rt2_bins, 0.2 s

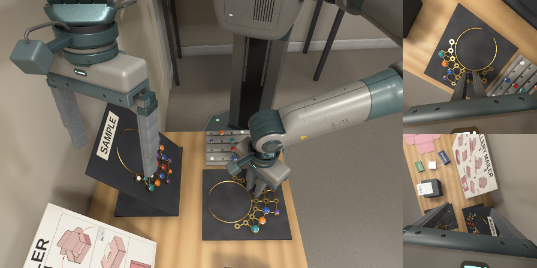R 809 -30 352, 25 0 -97, 0 -100 0, 128. L 618 185 26, -1 0 -100, -43 -90 0, 17. Base. Camera 961 211 697, -55 -28 -79, -40 91 -5

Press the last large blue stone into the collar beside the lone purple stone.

0 128 128 128 128 128 128 0 113 112 134 127 128 135 220 128 128 128
